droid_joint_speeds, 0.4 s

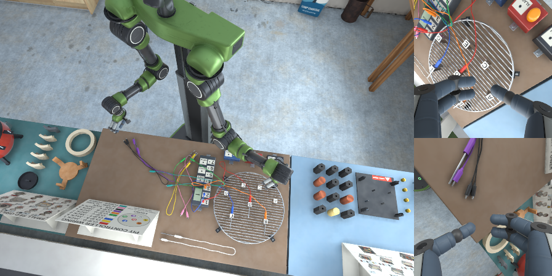R joints 1 -20 121 -4 -112 -11, 374 -225 953, 47 4 -88, 87 16 47, 23, tips 0 -20 130, 12 20 131, -12 19 130. L joints 86 15 100 -26 -111 -118, 98 664 1045, 24 -18 -96, -91 30 -28, 23, tips 0 21 129, 12 -20 131, -12 -19 131. Torso joints 778. Base. Camera 568 641 2389, -31 -26 -91, -64 77 0

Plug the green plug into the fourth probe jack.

[0.00, 0.00, 0.00, 0.00, 0.00, 0.00, 0.82, 0.000, 0.000, 0.000, 0.000, 0.000, 0.000, 0.000, 0.000, 0.000, 0.00, 0.00, 0.00, 0.00, 0.00, 0.00, 0.82, 0.000, 0.000, 0.000, 0.000, 0.000, 0.000, 0.000, 0.000, 0.000, 0.000, -0.014, -0.027, 0.516]
